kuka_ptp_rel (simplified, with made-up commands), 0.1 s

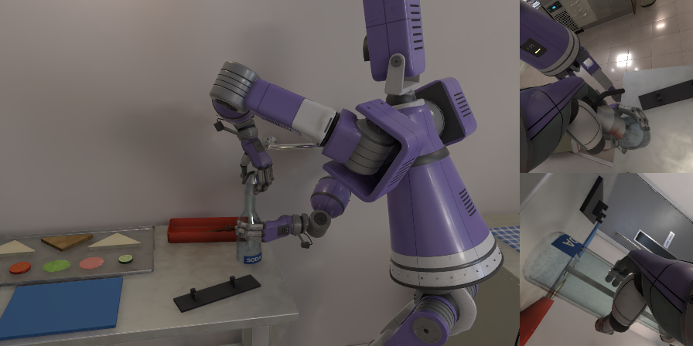R joints 77 16 -121 96 -63 -58 39, 442 122 893, 98 20 -2, -20 98 3, 64, tips 8 9 123, 18 88 125, 2 88 125, -14 84 122. L joints 134 27 -126 95 -48 81 48, 425 122 1036, 22 -1 -98, 98 -4 22, 38, tips 14 -20 124, 21 -75 126, 3 -72 125, -13 -67 122. Torso joints 481. Base. Camera -361 1037 1522, 60 -72 -35, -77 -64 2

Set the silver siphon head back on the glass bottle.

R: GRIP(49.5)
L: PTP_REL {A1 -1.72, A2 -1.29, A3 0.28, A4 -3.86, A5 1.91, A6 3.22, A7 -1.76}
L: GRIP(23.7)
